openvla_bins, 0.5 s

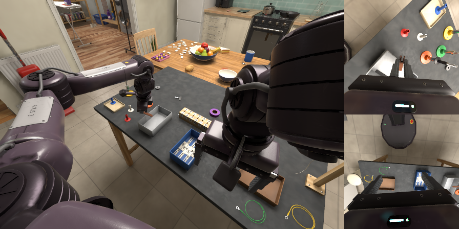R 113 125 322, 0 72 70, -87 -35 36, 110. L -159 -24 776, -23 48 85, -3 -88 48, 12. Camera 635, 0 -72 -70

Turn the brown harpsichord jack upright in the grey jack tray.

128 128 128 128 128 128 255 133 124 131 120 123 201 17
